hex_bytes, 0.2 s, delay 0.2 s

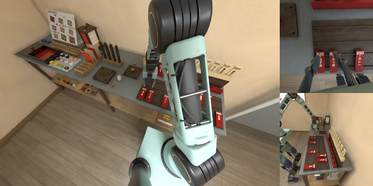R 74 620 468, 2 100 6, 99 -1 -15, 55. Base. Camera 718, 0 85 53, 100 0 0

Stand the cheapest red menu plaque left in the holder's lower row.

7A477885281C6788DB9A1800800800
